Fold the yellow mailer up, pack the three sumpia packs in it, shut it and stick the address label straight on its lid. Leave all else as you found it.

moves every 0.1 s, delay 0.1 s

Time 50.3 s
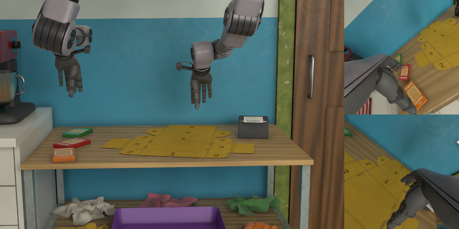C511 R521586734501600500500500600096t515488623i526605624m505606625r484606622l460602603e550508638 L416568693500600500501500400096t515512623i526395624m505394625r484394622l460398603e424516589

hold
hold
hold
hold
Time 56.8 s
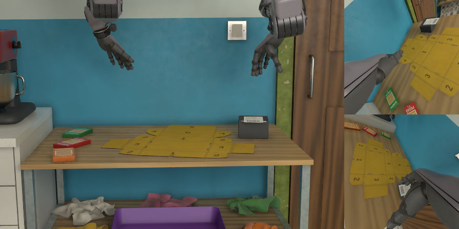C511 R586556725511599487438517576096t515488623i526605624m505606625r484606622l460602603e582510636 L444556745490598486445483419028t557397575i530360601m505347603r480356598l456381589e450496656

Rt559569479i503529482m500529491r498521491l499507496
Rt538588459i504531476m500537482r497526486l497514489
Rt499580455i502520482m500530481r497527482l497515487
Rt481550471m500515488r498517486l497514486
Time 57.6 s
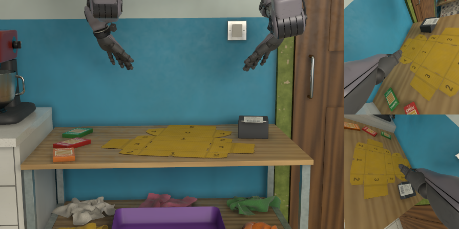C511 R585556725511599487438517576030t560601576i530640601m505653603r480644599l456619589e582510636 L444556745490598486445483419028t555396574i530360601m505347602r480355597l456380589e450496656

R500507500e500507500 L500507500e500506500
R500512500e500513500 L500512500e500513500
R500517499e500518500 L500517500e500519500
R500520500e500520500 L500521500e500520500
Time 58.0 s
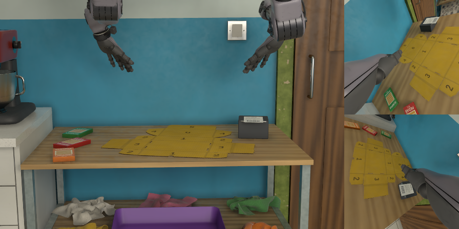C511 R585559725511599487438517576028t555604574i530640601m505654602r480645598l456620589e582513636 L444559745490598486444483419028t555396574i530360601m505347602r480355597l456380588e450498656

R500525500e500521500 L500525500e500520501
R500525500e499520500 L500525500e500519501
R500523500e500520500 L500522500e500520500
R500520500e500520500 L500520500e500520500
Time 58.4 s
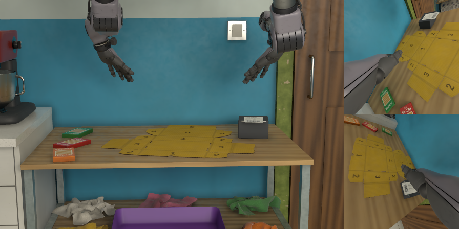C511 R585569725511599487438517576028t555604574i530640601m505654602r480645598l456620589e582522636 L444569745490598486444482419028t555396574i530360601m505347602r480355597l456380588e450507656

R500519500e500520500 L500519500e500520500
R500519500e500520500 L500519500e500520500
R500519500e500520501 L500519500e500521500
R500520500e500520501 L500520500e500520500
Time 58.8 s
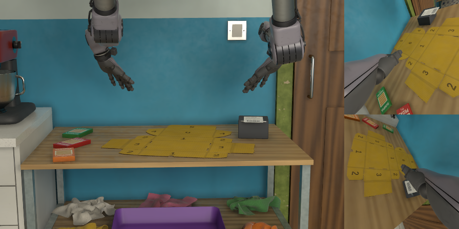C511 R585577725511599487438517576028t555604574i530640601m505654602r480645598l456620589e582530636 L444577745490598486444483419028t555396574i530360601m505347602r480355597l456380588e450515656

R500519500e500520501 L500519500e500520500
R500521500e500520500 L500520500e500520500
R500520500e500519500 L500520500e500519500
R500519500e500519500 L500519500e500519501
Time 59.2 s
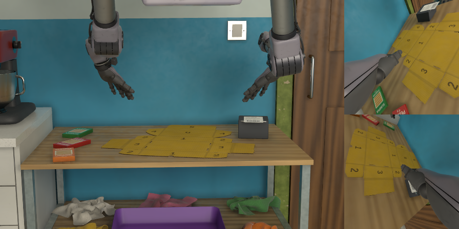C511 R585587725511599487438517576028t555604574i530640601m505654602r480645598l456620588e582539636 L444587745490598486445483419028t555396574i530360601m505347602r480355597l456380588e450524656

R500517500e501519500 L500517501e500519500
R500519500e500520500 L500519501e500520500
R500521500e500520500 L500521500e500520500
R500520500e500519501 L500520500e500520500
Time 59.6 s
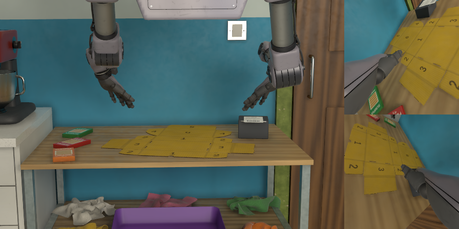C511 R585595725511599487438517576028t555604574i530640601m505654602r480645598l456620588e582548636 L444595745490598486445483419028t555396574i530360601m505347602r480355597l456380588e450533656

R500519500e500520501 L500519500e500520500
R500519500e500520500 L500519500e500520500
R500520500e501520500 L500520500e500521500
R500520500e500520500 L500520500e500521500
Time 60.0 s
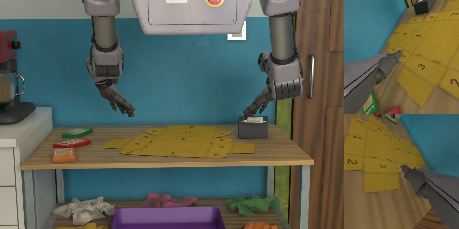C511 R585604725511599487438517576028t555604574i530640601m505654602r480645598l456620588e582556636 L444604745490598486444483419028t555396574i530360601m505347602r480355597l456380588e450541656

R500519500e500520500 L500519500e500521500
R500517500e501520500 L500517500e500521499
R500514500e501519501 L500514500e500521499
R500508500e501512501 L500508500e500513499
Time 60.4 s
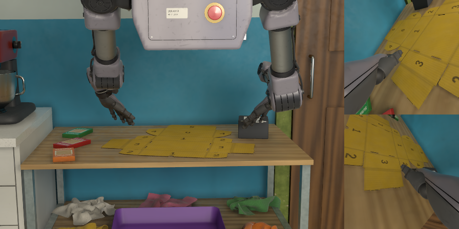C511 R585612725511599487438517576028t555604574i530640601m505654602r480645598l456620588e582566636 L444612745490598486445483419028t555396574i530360601m505347602r480355597l456380588e450551656

R500503500 L500504500
hold
hold
hold
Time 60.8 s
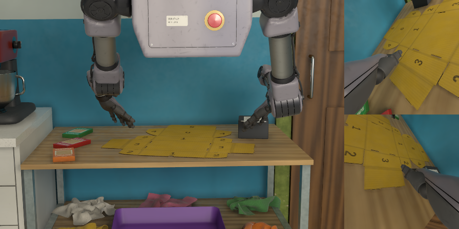C511 R585614725511599487438517576028t555604574i530640601m505654602r480645598l456620588e582569636 L444614745490598486445483419028t555396574i530360601m505347602r480355597l456379587e450554656

R500501500
R500503501 L501502500500499500500
R499512504 L505509501500494500500l500499499
R498521506 L509516502500489499500l500500499
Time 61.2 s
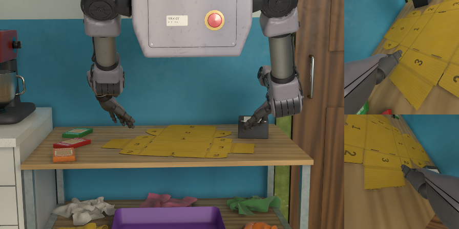C511 R585615725511599487438517576028t555604574i530640601m505654602r480645598l456620588e582569637 L444615745490599486445483418028t555396574i530360601m505347602r480355597l456379587e450554656

R498523505 L508521501500491500500
R499520502500500500500 L503522501500495500500l500499498
R499518500 L501521500
R499516500 L500518500
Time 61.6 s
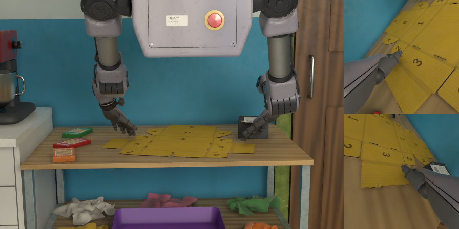C511 R585625727511598486438517576028t555604574i530640601m505654602r480645598l456621587e580568639 L447624746493598484455483412028t555396574i530360601m505347602r480355597l456379586e453554656

R500510500 L500512500
L500505500
Ri500503496 Li500497496
Rm500498502
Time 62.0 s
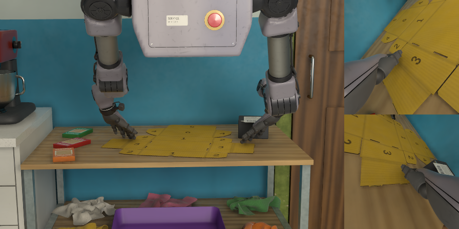C511 R585627728510599488437515576029t555604574i530641600m505655600r480645598l456621587e580568639 L447627746493599486455485412029t555396574i530359600m505346601r480355597l456378585e452552658

R500503497i500503496l500501499 L500503497i500497496m500501502
R499502493i500503495l500500499 L499502490i500497495
R499500488498499499500i500503495m500497503 L499500481i500497495m500502503
R500501484i500502495l500501498 L498501475i500498495m500503503
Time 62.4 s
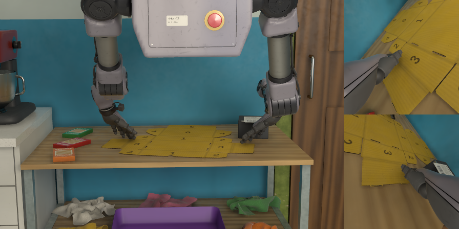C511 R585627727510599488437515576030t555604574i530642598m505655600r480645598l456621587e580568638 L447627744493599486455485412030t555396574i530358599m505345600r480355597l456378585e452555656

R501501485498498499500i500501497m500497503 L498501475i500499498
R501501486i500500499 L498501476499501501500i500499498
R501501485499498499500i500500501 L498501476i500500501m500503503
R501502484499497499500m500497504 L498502476
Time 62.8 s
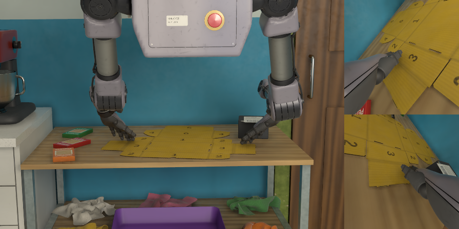C511 R585627721511599488435516575030t555604574i530644596m505654600r480645598l456622585e581571633 L446627735492599486455484412030t555396574i530356596m505346601r480355597l456378585e452564644

R501502485m500496504 L498502477i500501501
R501501486499498500500m500496505 L497501476m500503504
R501501485499498500500m500496505 L497501475498501500500
R502502485498498499500m500496505 L498502476
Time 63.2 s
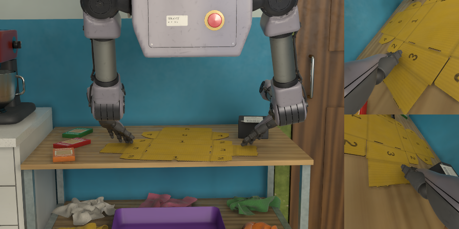C511 R585627715511599488433516573030t555604574i530643597m505654601r480645598l456622585e583573627 L445627725492599486455484412030t555396574i530357597m505346601r480355597l456378585e451570634

R501502485498498499500 L498502476
R501502484499497500500 L498502476
R501502483 L498502475m500504504
R502502484499498499500m500495506 L498502475499501500500
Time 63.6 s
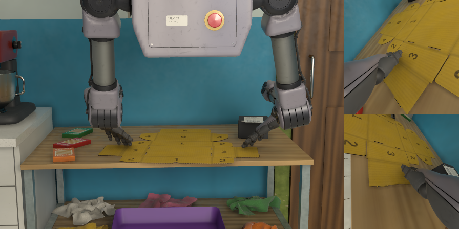C511 R585627710511599489431516570030t555604574i530643597m505654601r480645598l456622585e585574621 L444627716493599486454484412030t555396574i530357597m505345601r480355597l456378585e450574625

R502501485498497499500 L498501475m500504505
R501502485 L498501475m500504505
R501502485499498499500m500495505 L498502476498501501500
R501502484499498499500m500495505 L497502476m500503503
